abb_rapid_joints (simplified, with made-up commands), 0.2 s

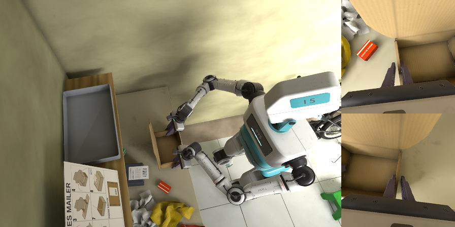R joints 28 49 -33 112 41 -86 44, 507 -299 816, 41 -2 -91, -10 -99 -2, 19. L joints 62 -2 -75 73 38 -85 64, 541 -82 811, 39 -6 -92, -12 -99 1, 19. Torso joints 345. Base. Camera 715 287 2235, -17 -44 -88, -95 32 2
T_ROB_R: MoveAbsJ [27.9,48.9,-33.3,111.7,40.9,-85.5,43.9], v10, fine, tool0;
T_ROB_R: g_MoveTo 18.9;
T_ROB_L: MoveAbsJ [61.8,-2.4,-75.3,73.5,37.8,-84.5,63.7], v10, fine, tool0;
T_ROB_L: g_MoveTo 19.0;
Set_torso [345.1];
Set_base [0.0,0.0,0.0];

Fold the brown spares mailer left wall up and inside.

T_ROB_R: MoveAbsJ [26.2,50.5,-32.7,110.1,41.2,-83.7,42.4], v100, fine, tool0;
T_ROB_R: g_MoveTo 16.9;
T_ROB_L: MoveAbsJ [61.0,-0.4,-75.6,73.6,37.6,-84.0,62.9], v100, fine, tool0;
T_ROB_L: g_MoveTo 17.3;
Set_torso [344.1];
